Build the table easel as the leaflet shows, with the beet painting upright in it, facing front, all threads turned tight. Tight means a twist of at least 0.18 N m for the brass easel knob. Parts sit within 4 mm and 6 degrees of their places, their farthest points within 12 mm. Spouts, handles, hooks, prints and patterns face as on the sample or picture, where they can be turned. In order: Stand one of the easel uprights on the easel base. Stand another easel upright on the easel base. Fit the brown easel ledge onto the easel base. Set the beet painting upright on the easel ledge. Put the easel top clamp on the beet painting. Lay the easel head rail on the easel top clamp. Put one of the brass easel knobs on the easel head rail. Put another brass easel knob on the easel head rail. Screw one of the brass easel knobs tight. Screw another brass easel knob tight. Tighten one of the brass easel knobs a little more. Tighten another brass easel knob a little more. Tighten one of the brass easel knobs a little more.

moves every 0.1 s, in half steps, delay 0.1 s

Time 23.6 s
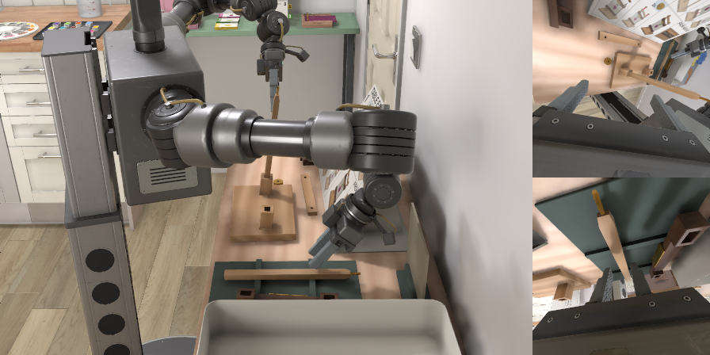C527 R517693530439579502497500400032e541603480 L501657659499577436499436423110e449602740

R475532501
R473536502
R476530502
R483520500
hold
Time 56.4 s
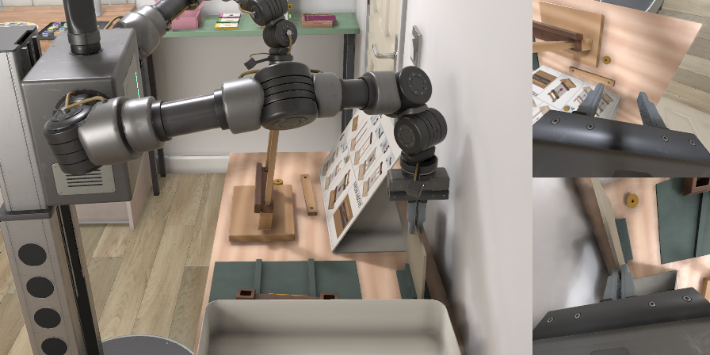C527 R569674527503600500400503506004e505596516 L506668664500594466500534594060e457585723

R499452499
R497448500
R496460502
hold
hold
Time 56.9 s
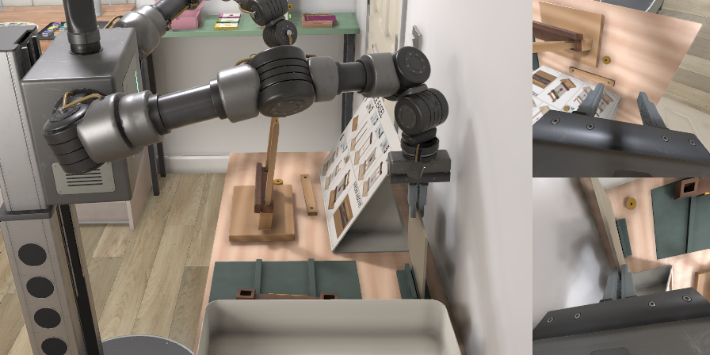C527 R569664527504600500400504506004e504590518 L506668664500594466500534594060e457585723

hold
hold
R486486503500492500500
R471470508503482500500
R449446513504470498500
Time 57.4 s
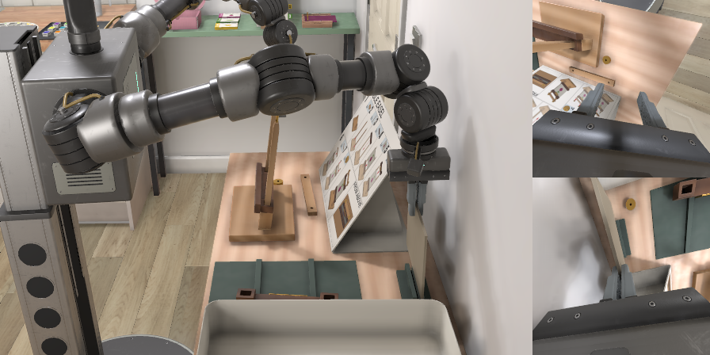C527 R567662528504600500400504502004e502586513 L506668664500594466500534594060e457585723

R431428515504458498500e458418430
R421416519504446498500e447408439
R417414521504440501500e445418451
R421412522506434500500e447426461
R430418519504432498500
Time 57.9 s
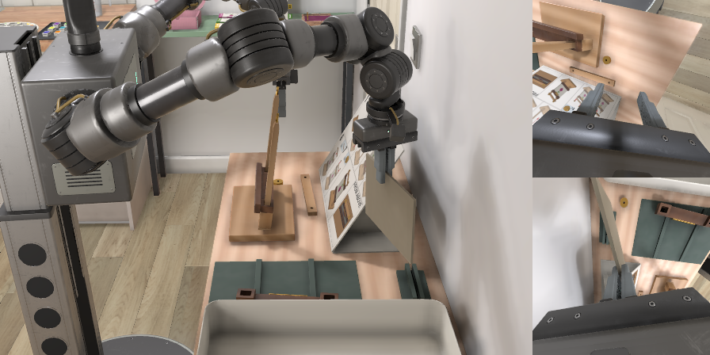C527 R548642533504600505409506458004e489565498 L506668664500594465500535594060e457585723

R433420519504430498500
R436422522506428497500
R440424523504426496500
R440428523504426496500
R440432526504426496500
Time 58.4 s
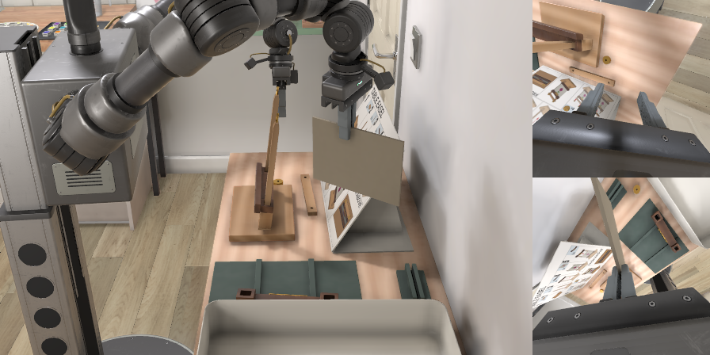C527 R531622538502599511454511412004e476551494 L506668664500594466500534594060e457585723

R440436529503428494500e451452506
R436438533503428494500e447452510
R432440537503428494500e454462508
R430444542503428494500
R428450545501428493500
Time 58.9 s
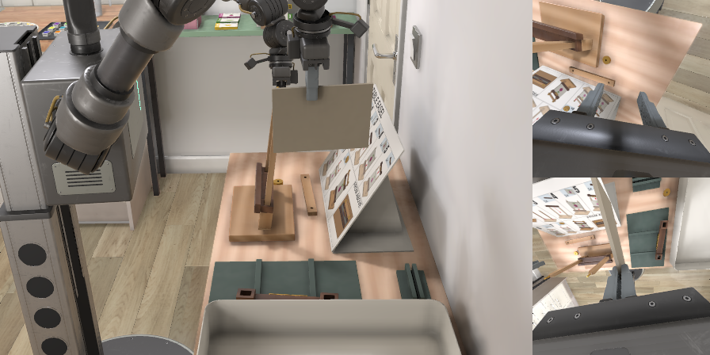C527 R514605547499599514520514403004e463540496 L506668664500594466500534594060e457585723

R426456549501430493500
R422462556503428494500
R421474563501430496500
R421488569500432497500
R427508574500434497500
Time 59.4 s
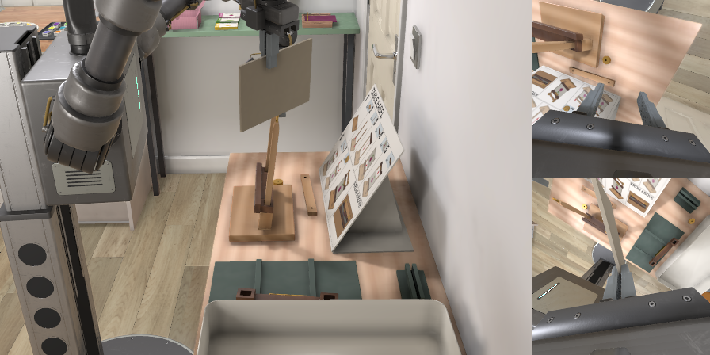C527 R496596560496599513571512431004e455534500 L506668664500594466500534594060e457585723

R433530580499436499500
R449560581497444500500
R468586580497452500500e548518562
R494608571497462503500e561530569
R516618559497470506500e569542573
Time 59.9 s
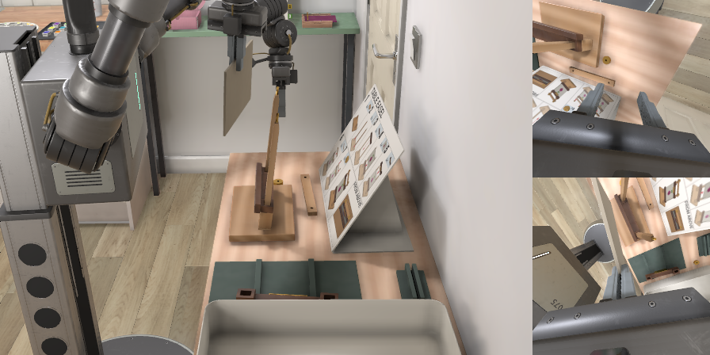C527 R481610582492599506598509482004e463536516 L506668664500594466500534594060e457585723

R537624546497480506500
R549624535497486503500
R553618525499490501500
R556606520499494501500
R546580513499496501500
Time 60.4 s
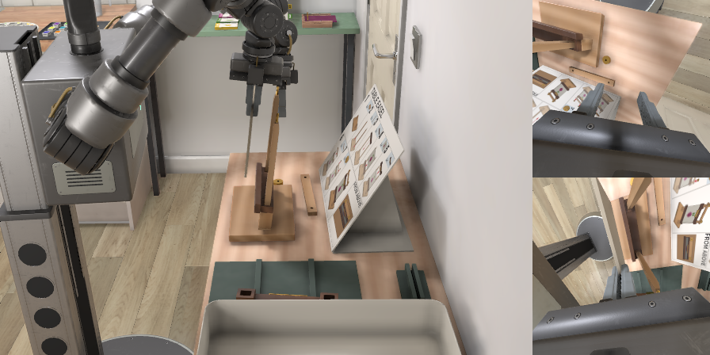C527 R491641592486599501599514498004e480551533 L506668664500594466500534594060e457585723

R533554506
R516526501
hold
R500500500
R500500500
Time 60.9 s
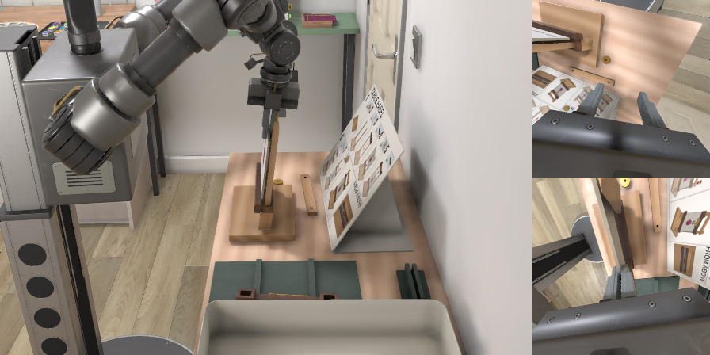C527 R496651594486599501599514500004e484556536 L506668664500594466500534594060e457585723

hold
R503504500
R506506500499500501500
R506506500
R506506500
